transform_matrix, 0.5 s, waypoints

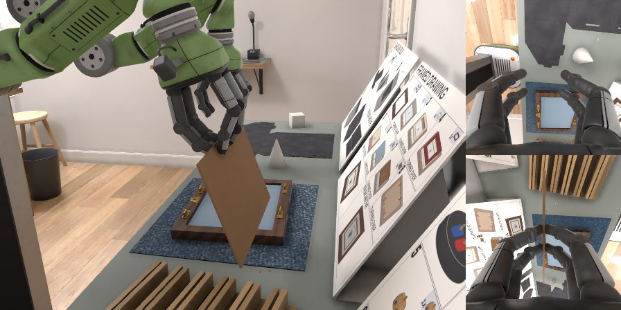R 550 -159 204, 30 4 -95, -95 -1 -30, 0, tips 19 -5 145, 18 7 146, -18 6 146, -18 -6 145. L 429 263 147, 0 0 -100, 100 8 0, 54, tips 18 35 146, 18 -35 147, -18 -35 146, -18 35 146. Base. Camera 725 -710 383, -26 91 -33, 96 26 -4
right matrix: 0.026 -0.953 0.301 0.550 -0.999 -0.013 0.043 -0.159 -0.037 -0.302 -0.953 0.204; gripper: 0.000; thumb: 0.019 -0.005 0.145; index: 0.018 0.007 0.146; middle: -0.018 0.006 0.146; ring: -0.018 -0.006 0.145
left matrix: -0.083 0.997 0.004 0.429 0.997 0.083 0.000 0.263 -0.001 0.004 -1.000 0.147; gripper: 0.054; thumb: 0.018 0.035 0.146; index: 0.018 -0.035 0.147; middle: -0.018 -0.035 0.146; ring: -0.018 0.035 0.146
base: 0.000 0.000 0.000

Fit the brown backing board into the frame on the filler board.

right matrix: 0.208 -0.759 0.617 0.489 -0.978 -0.145 0.152 -0.050 -0.026 -0.635 -0.772 0.161; thumb: 0.019 0.025 0.125; index: 0.018 -0.034 0.113; middle: -0.018 -0.035 0.113; ring: -0.018 0.033 0.115
left matrix: -0.083 0.997 0.005 0.429 0.997 0.083 -0.001 0.263 -0.002 0.005 -1.000 0.147; thumb: 0.019 0.036 0.147; index: 0.018 -0.035 0.146
